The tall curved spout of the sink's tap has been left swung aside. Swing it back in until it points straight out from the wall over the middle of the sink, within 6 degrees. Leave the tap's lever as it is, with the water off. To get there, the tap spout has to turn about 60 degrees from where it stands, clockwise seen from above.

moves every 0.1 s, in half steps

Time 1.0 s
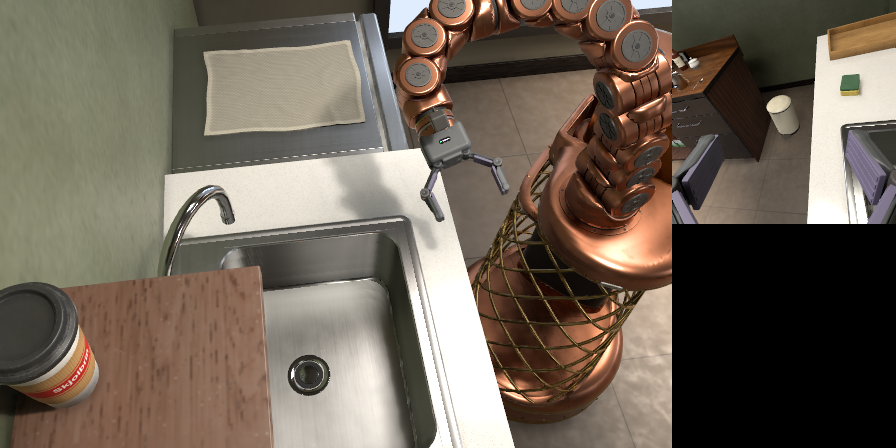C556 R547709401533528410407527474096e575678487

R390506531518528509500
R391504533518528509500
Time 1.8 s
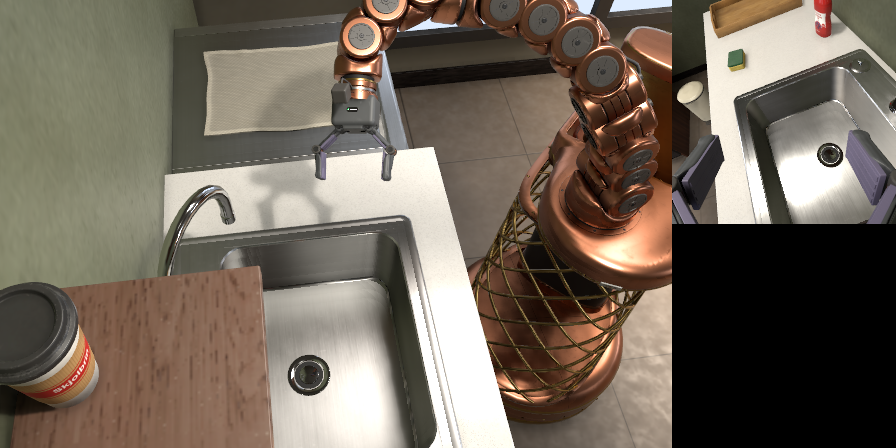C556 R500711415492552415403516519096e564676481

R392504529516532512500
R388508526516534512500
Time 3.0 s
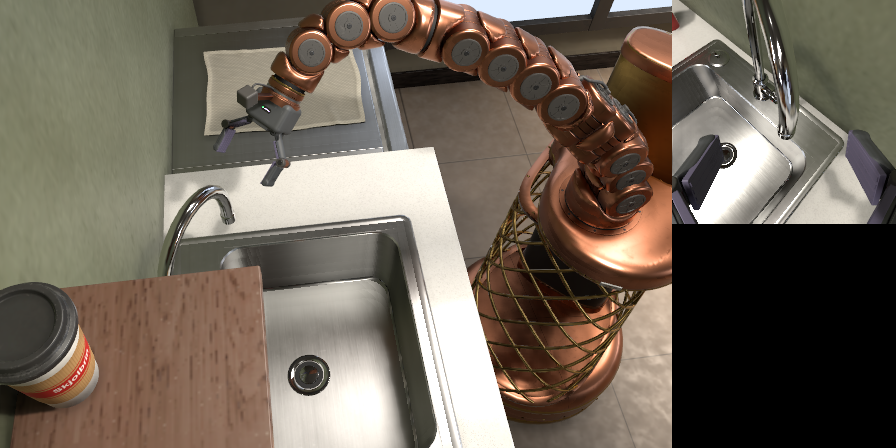C556 R457715424448564444423493563096e548682466

hold
R499500498501500502487
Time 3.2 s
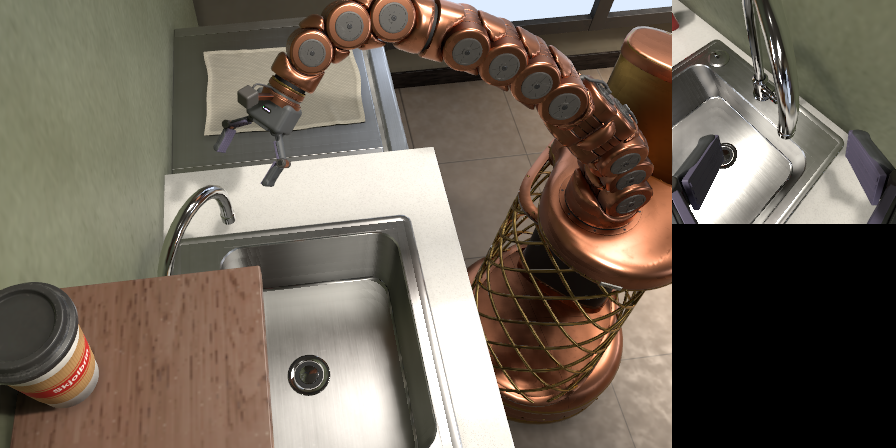C556 R457715424448564444423493563096e548682466

R494506494
R486514490500500500471
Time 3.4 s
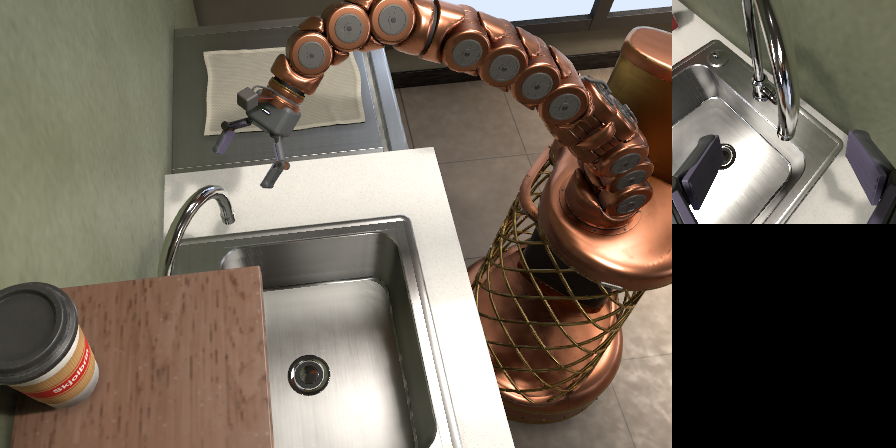C556 R456716423448564444423492563096e548682465

R478522484
R474526479500500500460
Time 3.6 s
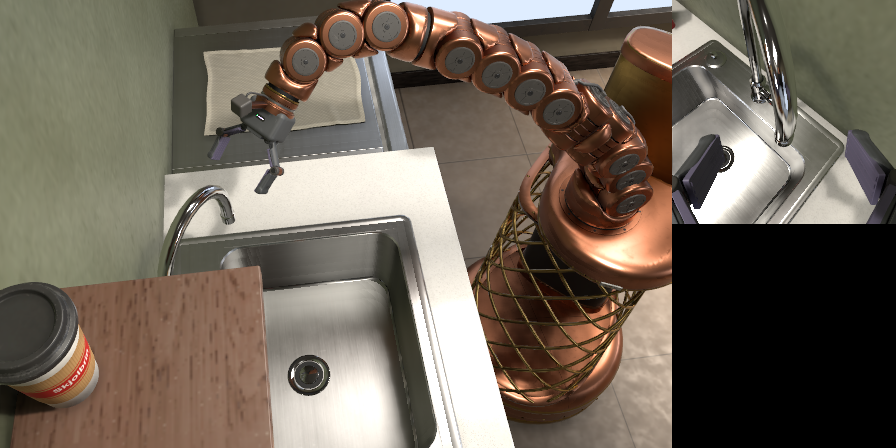C556 R453718422448564444423492563093e545685464

R473528475500500500460
R476524476500500500460
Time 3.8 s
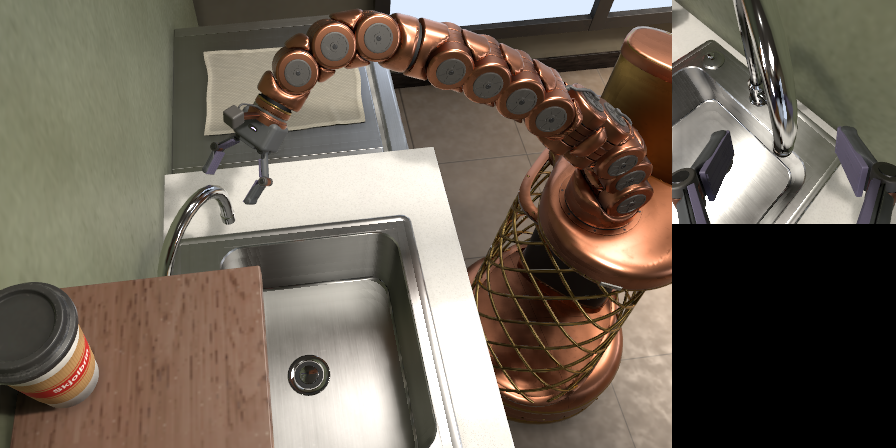C556 R450721419448564444422493563078e542688462

R481518481500500500465
R486514483500502500460
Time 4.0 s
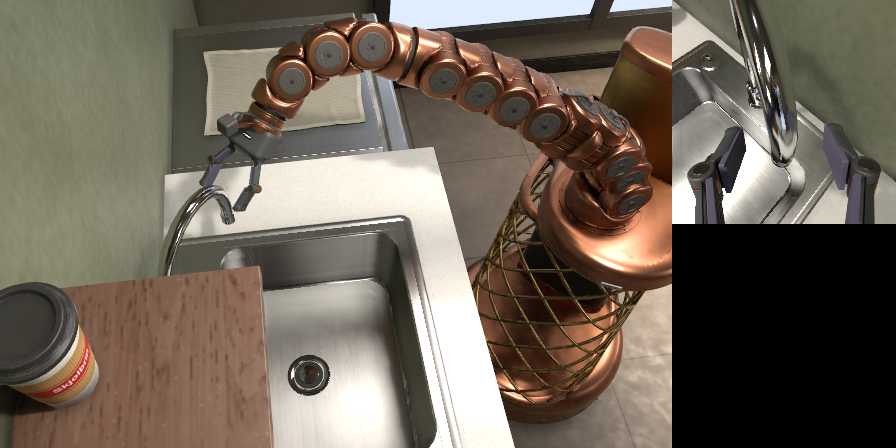C556 R448723417448565444422493563060e539691460

R491508490498502501460
R496504493499500503464
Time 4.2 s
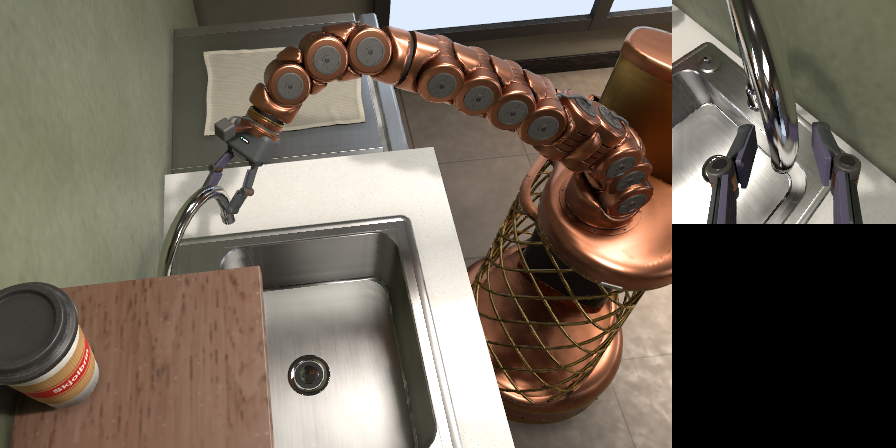C556 R447724416448564444423493563042e539693459

R497502499
R499500498500500500500
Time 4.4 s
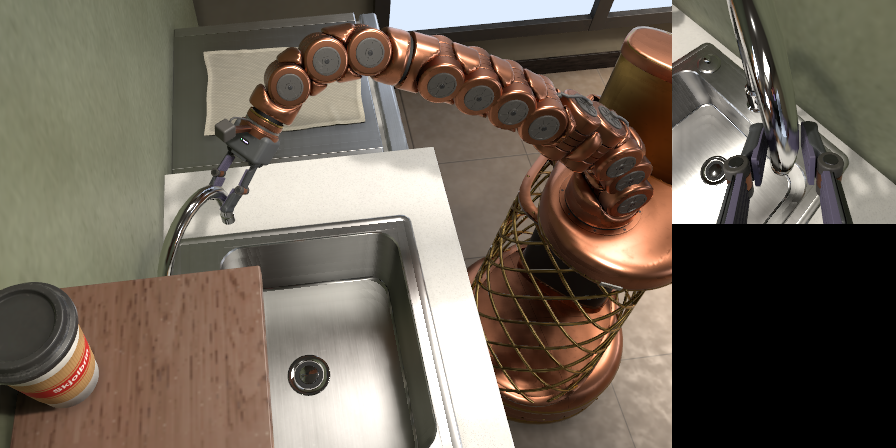C556 R447724416448564444423492563024e539693459

R500500500
hold
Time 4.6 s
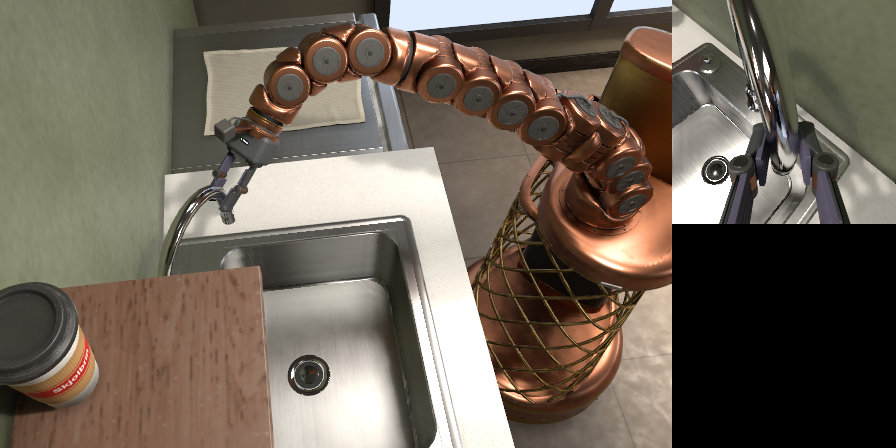C556 R447724415448564444423493563023e538693459

R500500500
R506500498
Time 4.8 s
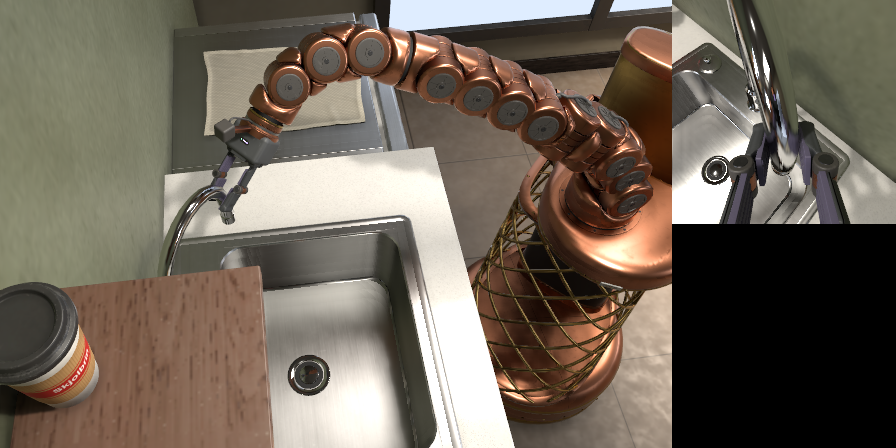C556 R447724415448564444423493563023e538693459

R515500493499502498500
R529500486499504496500
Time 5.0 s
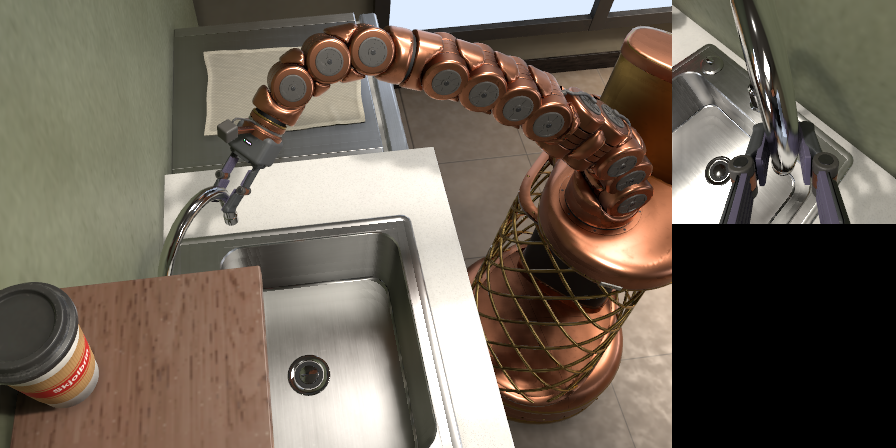C556 R449724415448564444424494564023e540691459

R539500479499506496500
R551500469497508497500
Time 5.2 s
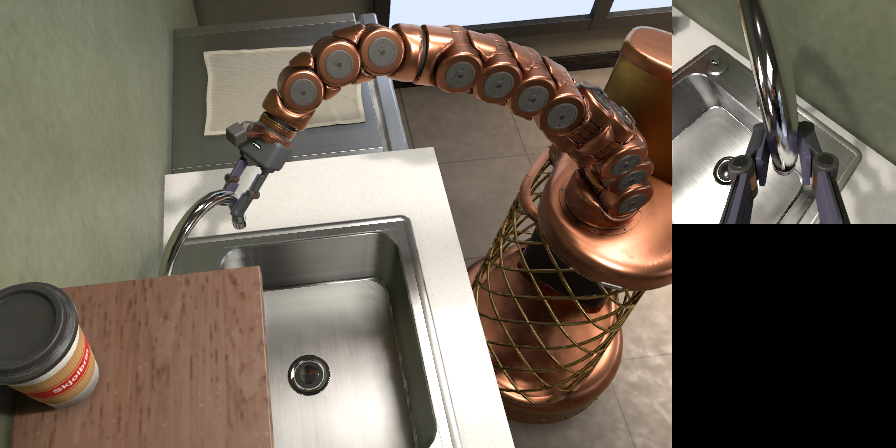C556 R454724412447564444426496567023e545687458

R555500461496510495500
R555500455496510493500
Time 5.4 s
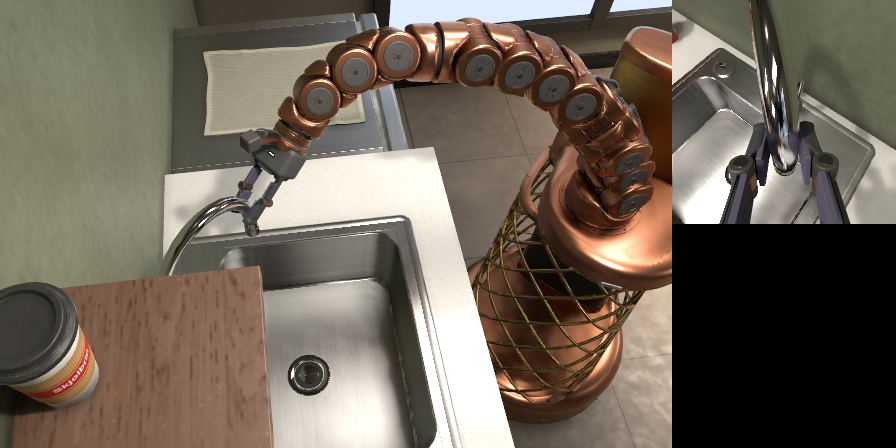C556 R460724408446564446428499570023e551682457

R550500452496510493500
R545500450496510493500
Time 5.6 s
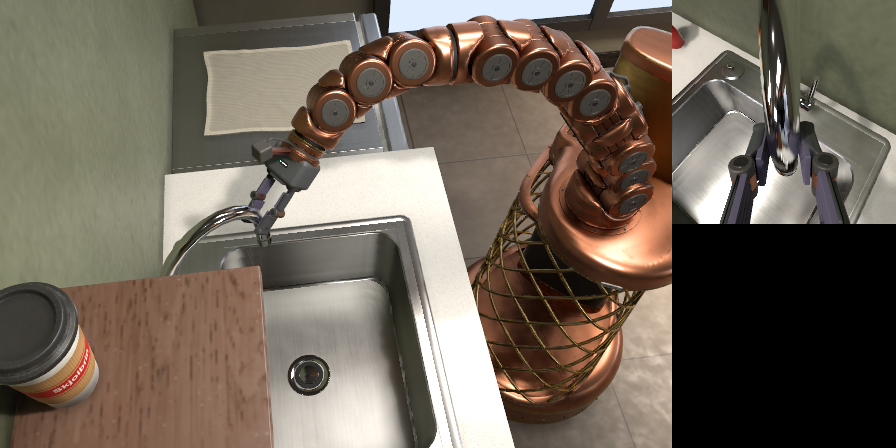C556 R464724403445564447432501573023e556678454

R543498446496510493500
R538498443494510494500
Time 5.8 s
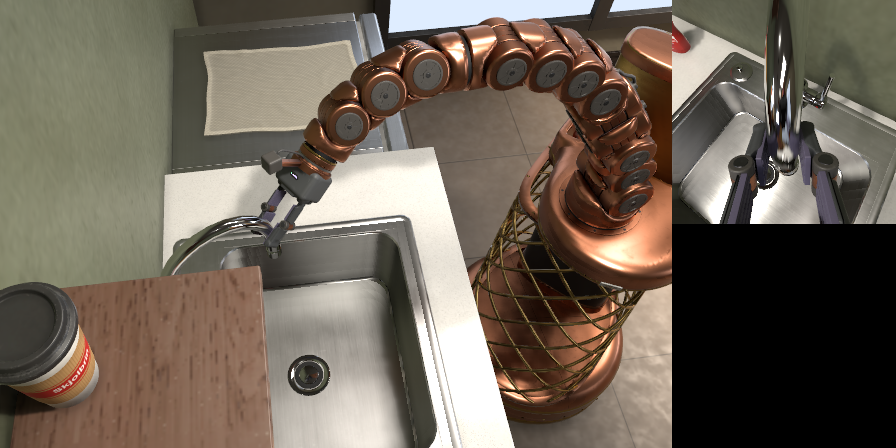C556 R469724397444565448435504576023e560676449

R533498441494508494500
R528498438492508494500
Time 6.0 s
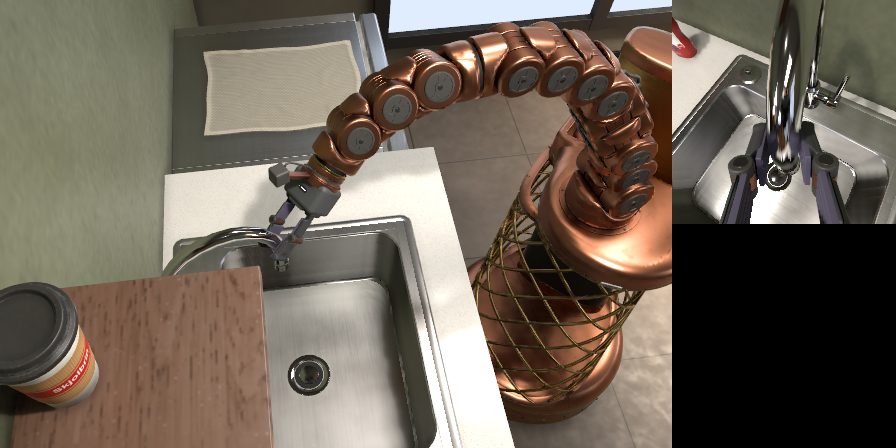C556 R472724390443565449438507578023e563675444

R523500440492508494500
R517500448494508496500
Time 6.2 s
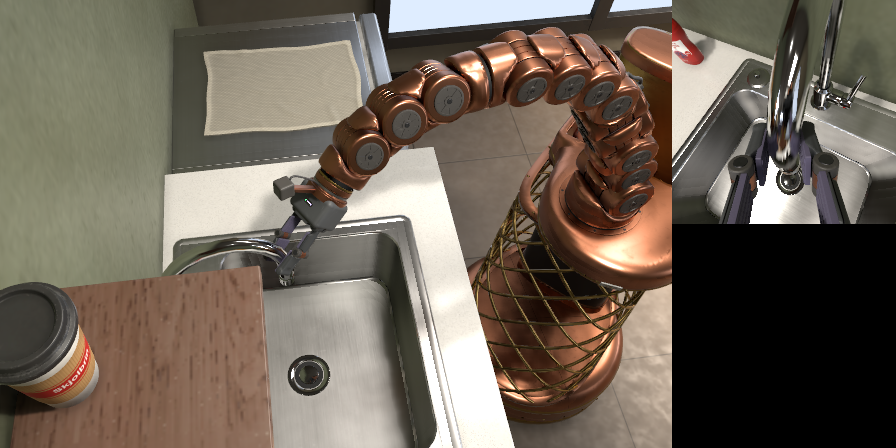C556 R474724384443565450441510580023e565675440

R512500458494506496500
R508500472495504497500
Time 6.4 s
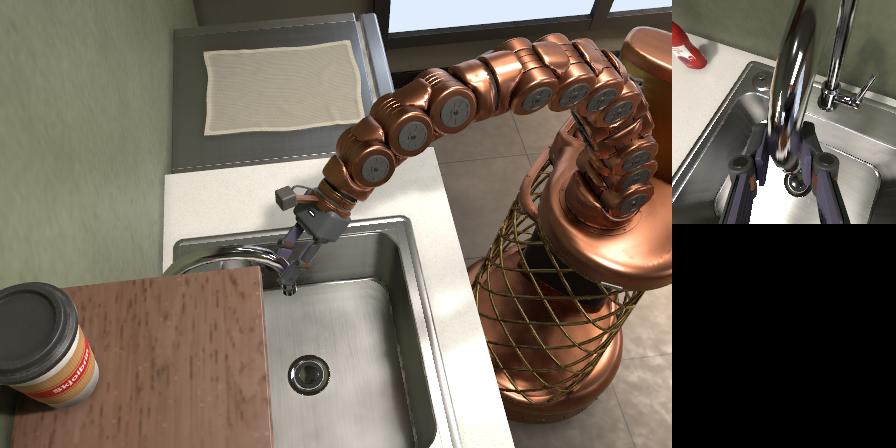C556 R475724380442565450443511581023e566675436

R505500482496502499506
R503500491497500499500
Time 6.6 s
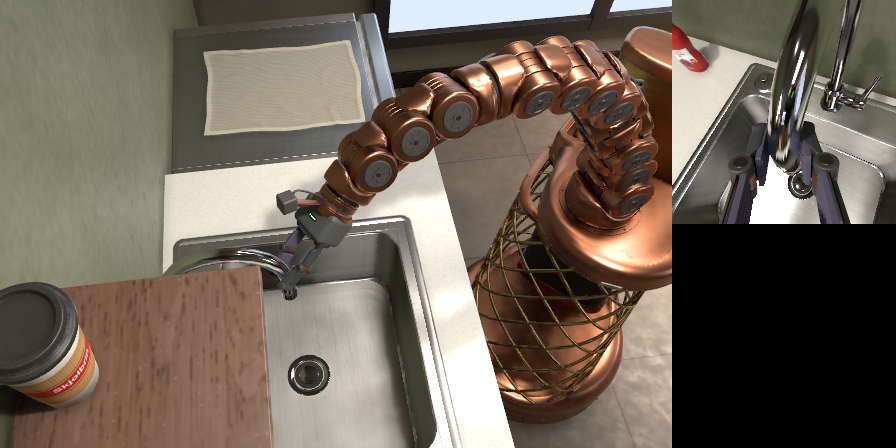C556 R475724378441564450443511582023e567675434

hold
hold
hold
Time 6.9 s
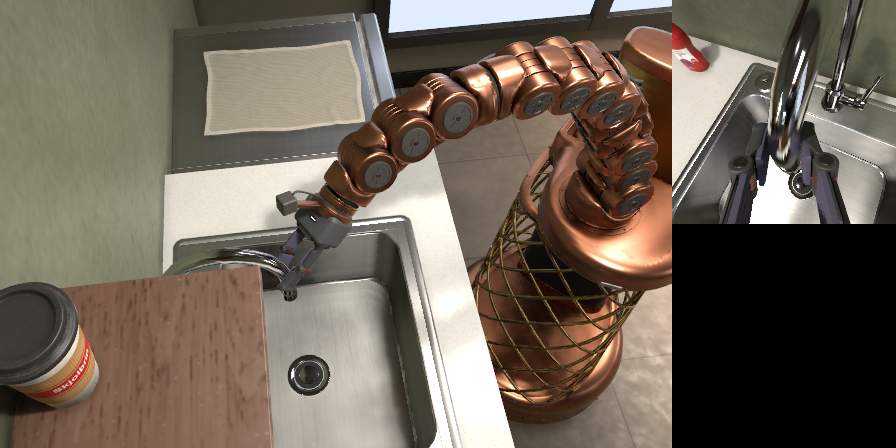C556 R475724378442564450443512582023e567675434

hold
R501500502497498499520
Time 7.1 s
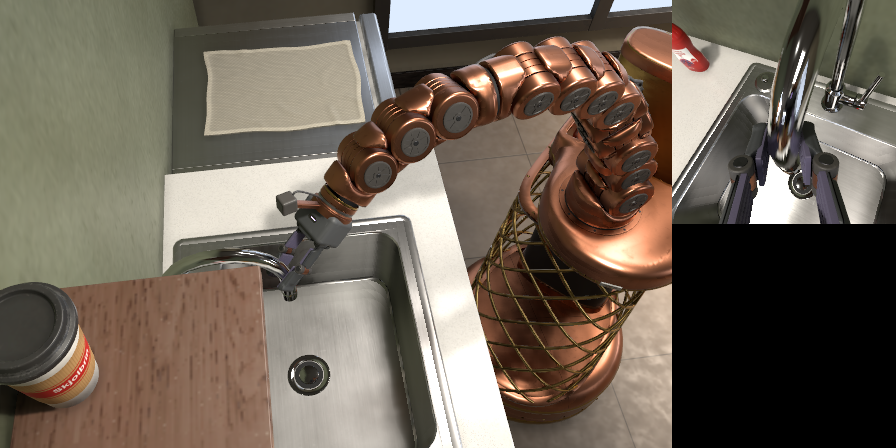C556 R475724378442564450443512582023e567675434

hold
hold
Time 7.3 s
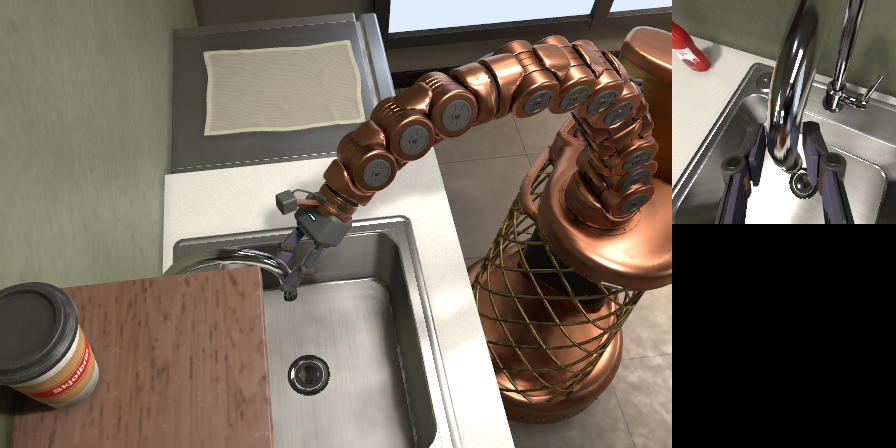C556 R475724378442564449443513581035e566675434

R500498500500500500500
hold
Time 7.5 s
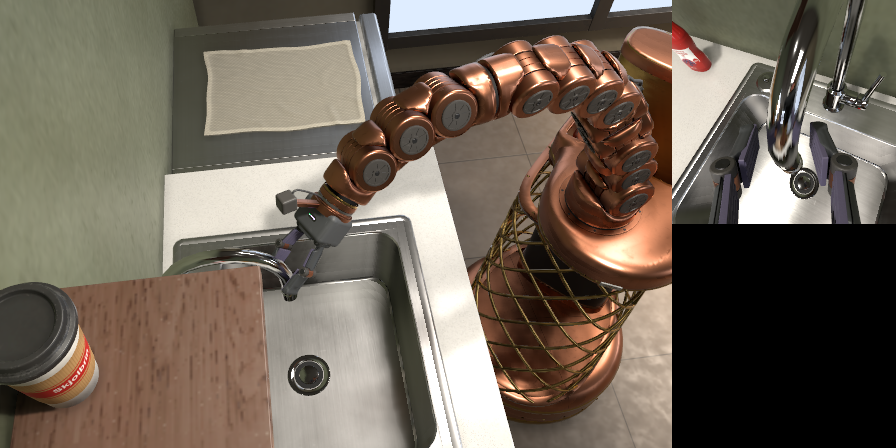C556 R475724378442564450443512581043e566675434

R500500500
R503498503500500500540
